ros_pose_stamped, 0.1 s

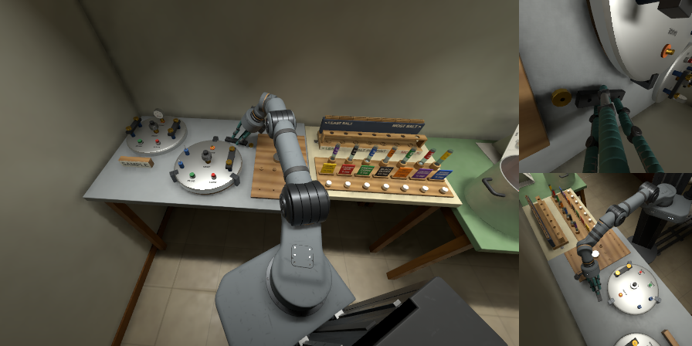R 791 -150 25, 40 39 -83, -31 91 27, 33. Base. Head -28 51. Camera 7 133 757, 55 -30 -78, -47 -88 0
pose: {position: {x: 0.7913, y: -0.1496, z: 0.0252}, orientation: {x: -0.123, y: 0.949, z: 0.173, w: 0.231}}
gripper: {position: 0.0328}
base: {forward: 0.0000, left: 0.0000, turn_left: 0.000}
head: {pan: -0.490, tilt: 0.893}

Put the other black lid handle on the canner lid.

pose: {position: {x: 0.7911, y: -0.1446, z: 0.0573}, orientation: {x: -0.209, y: 0.937, z: 0.136, w: 0.245}}
gripper: {position: 0.0237}
